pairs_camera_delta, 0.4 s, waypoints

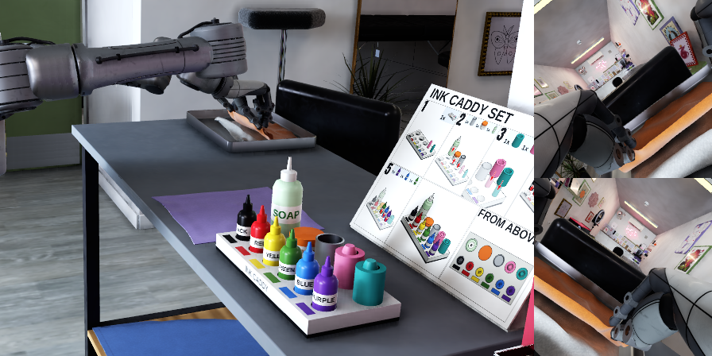R -12 -141 1955, 34 81 48, 82 -51 27, 0, tips 17 40 135, 27 52 135, 9 53 136, -11 47 60. L -90 -198 2117, 36 82 44, -86 48 -19, 0, tips 17 -40 135, 26 -53 135, 6 -51 135, -11 -47 60. Base. Camera 525, 6 -95 -31

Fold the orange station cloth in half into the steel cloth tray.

R: position x=-14 y=+12 z=-3 rotation rx=+0.2 ry=+0.2 rz=-0.4 thumb thumb_x=+3 thumb_y=+25 thumb_z=-9 index index_x=-4 index_y=-10 index_z=-5 middle middle_x=-4 middle_y=-12 middle_z=-7 ring ring_x=+0 ring_y=+0 ring_z=+0 | L: position x=-15 y=+13 z=-3 rotation rx=+0.1 ry=+0.3 rz=-0.1 thumb thumb_x=+3 thumb_y=-23 thumb_z=-8 index index_x=-4 index_y=+11 index_z=-5 middle middle_x=-1 middle_y=+10 middle_z=-6 ring ring_x=+0 ring_y=+0 ring_z=+0 | base forward=+0 left=+0 turn_left=+0.0
